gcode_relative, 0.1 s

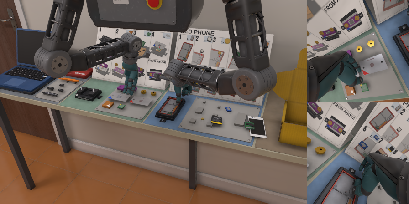R 224 -26 8, 0 1 -100, 100 -4 0, 17, tips 15 25 104, 17 70 107, 6 44 74, -10 40 66. L 153 192 53, -64 0 -77, -75 -24 62, 15, tips 15 -32 124, 21 -62 126, 4 -62 125, -12 -63 122. Camera -881 -403 743, 77 36 -54, 38 -92 -7

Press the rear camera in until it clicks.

T1 G91 G1 X0.0 Y0.0 Z0.0 A0.0 B0.0 C0.0 S20.2
